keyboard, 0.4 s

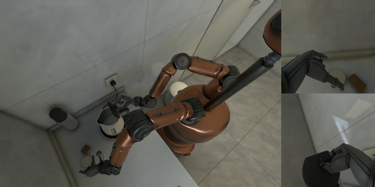R -102 732 293, -73 3 -68, -61 -47 64, 3, tips 14 29 104, 14 51 105, 6 38 53, -9 36 46. L -268 920 7, -57 69 45, 61 0 79, 60, tips 12 10 103, 13 -89 104, 5 -36 62, -8 -34 55. Camera 1016, 4 89 46, 100 -5 0

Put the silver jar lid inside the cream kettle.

R> d5 w5 k1 e1 j3 x3 thumb 0 -4 1 index -1 5 2 middle 0 -1 3 ring 0 0 1 L> a5 f17 s2 k1 l1 x1
